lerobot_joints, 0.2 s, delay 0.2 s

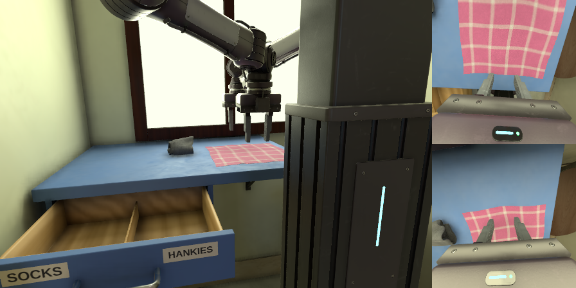R joints 19 -5 -33 59 -26 -77 60, 457 17 812, 0 0 -100, -2 -100 0, 44. L joints -13 17 -56 100 19 -76 38, 239 21 812, 7 0 -100, -2 -100 0, 44. Torso joints 895. Base. Camera -419 251 941, 96 -16 -21, -17 -98 -3
{"right_j1.pos": 18.9, "right_j2.pos": -5.1, "right_j3.pos": -33.2, "right_j4.pos": 59.2, "right_j5.pos": -26.4, "right_j6.pos": -76.5, "right_j7.pos": 59.8, "right_grip.pos": 40, "left_j1.pos": -12.7, "left_j2.pos": 17.4, "left_j3.pos": -55.6, "left_j4.pos": 100.4, "left_j5.pos": 18.9, "left_j6.pos": -76.2, "left_j7.pos": 37.8, "left_grip.pos": 40, "t1.pos": 894.7, "forward.pos": 0.0, "left.pos": 0.0, "turn_left.pos": 0.0}

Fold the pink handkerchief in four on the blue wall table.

{"right_j1.pos": 20.5, "right_j2.pos": -5.3, "right_j3.pos": -35.1, "right_j4.pos": 53.8, "right_j5.pos": -24.4, "right_j6.pos": -72.2, "right_j7.pos": 59.0, "right_grip.pos": 40, "left_j1.pos": -13.0, "left_j2.pos": 15.4, "left_j3.pos": -53.9, "left_j4.pos": 95.7, "left_j5.pos": 17.5, "left_j6.pos": -72.8, "left_j7.pos": 37.4, "left_grip.pos": 40, "t1.pos": 894.7, "forward.pos": 0.1, "left.pos": 0.0, "turn_left.pos": 0.0}
